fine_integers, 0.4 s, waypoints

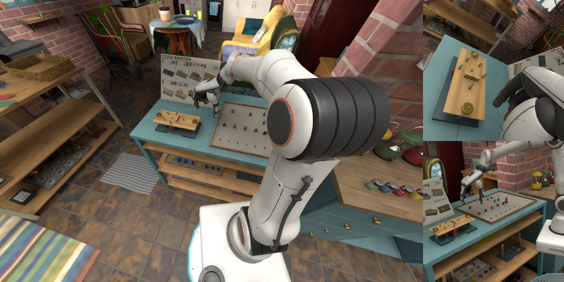R 617 120 161, 3 2 -100, 66 75 3, 66, tips 21 5 177, 21 122 178, 9 62 106, -14 57 94, -30 55 84. Base. Head -6 51. Camera 17 149 645, 62 -6 -78, -10 -100 0
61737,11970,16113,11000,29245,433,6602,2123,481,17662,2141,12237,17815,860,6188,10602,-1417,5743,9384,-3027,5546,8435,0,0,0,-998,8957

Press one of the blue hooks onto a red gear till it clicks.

61795,2269,16067,14103,27854,411,4123,2120,2225,17679,2142,10290,17808,909,6145,10638,-1434,5722,9321,-3020,5591,8414,2,-2,2,-1011,8954
